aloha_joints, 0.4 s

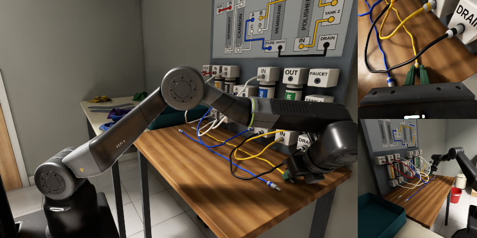R joints 36 61 33 39 95 -102, 660 -320 817, 25 59 -76, 92 -39 0, 12. Torso joints 273. Base. Camera 90 -628 1171, 47 83 -29, 87 -50 -1
[0.624, 1.061, 0.584, 0.685, 1.653, -1.788, 0.11, 0.273, 0.000, 0.000, 0.000]

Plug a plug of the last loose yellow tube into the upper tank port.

[0.717, 0.974, 0.707, 0.667, 1.684, -1.883, 0.07, 0.273, 0.000, 0.000, 0.000]
